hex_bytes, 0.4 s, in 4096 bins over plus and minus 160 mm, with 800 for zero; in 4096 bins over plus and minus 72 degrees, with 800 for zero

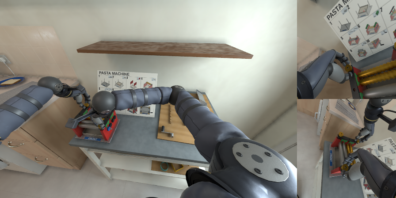R -235 407 302, -1 100 0, -78 0 63, 18, tips 14 30 125, 24 62 125, 6 64 125, -10 41 57, -22 41 52. L -382 406 453, 0 100 0, 2 0 -100, 28, tips 15 -25 124, 24 -68 125, 6 -68 125, -10 -40 66, -21 -39 60. Base. Head -33 39. Camera 546, 0 63 78, 100 0 0

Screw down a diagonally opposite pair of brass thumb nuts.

80280680B8027FF6CFB637F778981180285B80C80185F80E8057F28138008008008087FF8017FE7FE6D5B6C800800800800800800800800800800800800800800800800800800800800
